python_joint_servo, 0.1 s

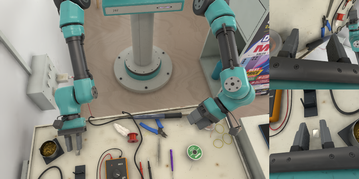R joints 5 71 54 -8 -9 165, 965 -309 40, 89 9 -44, 10 -99 0, 25. L joints 3 79 23 35 65 -11, 899 150 54, 28 -75 -59, -2 -62 78, 60. Camera 1200 -63 809, -52 -1 -85, 4 100 -4
right.servo_j([0.095, 1.233, 0.950, -0.136, -0.153, 2.872])
right.gripper.move(0.025)
left.servo_j([0.047, 1.379, 0.399, 0.606, 1.136, -0.188])
left.gripper.move(0.060)

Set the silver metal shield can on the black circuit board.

right.servo_j([0.096, 1.248, 0.931, -0.127, -0.154, 2.856])
left.servo_j([0.049, 1.372, 0.418, 0.609, 1.128, -0.196])
